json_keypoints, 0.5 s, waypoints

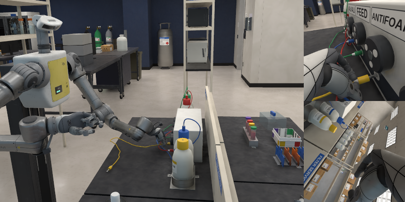R 521 -549 409, 95 -32 -2, 32 94 10, 19, tips 16 26 122, 17 75 123, 7 47 80, -11 44 71. L 687 174 33, 50 0 -87, 1 -100 0, 0, tips 18 -41 122, 19 -60 124, 7 -48 68, -11 -47 60. Base. Camera 865 -1472 772, -15 95 -27, 99 15 -3
{"right": {"points": [407.1, -510.6, 411.7, 514.4, -567.4, 407.0, 526.8, -531.1, 410.8], "thumb": [15.7, 26.4, 122.1], "index": [17.3, 75.2, 123.2], "middle": [6.6, 46.9, 80.1], "ring": [-10.7, 43.6, 71.1]}, "left": {"points": [627.1, 173.6, 137.5, 686.8, 164.0, 33.4, 686.6, 184.0, 33.4], "thumb": [18.1, -41.2, 122.4], "index": [19.0, -60.1, 124.1], "middle": [7.0, -48.3, 67.9], "ring": [-10.7, -47.1, 60.1]}, "base": [0.0, 0.0, 0.000]}

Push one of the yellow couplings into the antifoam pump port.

{"right": {"points": [407.1, -510.6, 411.6, 514.5, -567.4, 406.9, 526.9, -531.2, 410.6], "thumb": [16.0, 26.9, 122.1], "middle": [6.6, 47.0, 80.1]}, "left": {"points": [637.8, 170.4, 141.1, 696.4, 162.7, 36.2, 695.7, 182.7, 36.3], "thumb": [18.2, -48.1, 120.1], "index": [20.1, -53.1, 120.7], "middle": [7.0, -47.6, 68.4], "ring": [-10.7, -47.1, 60.2]}}
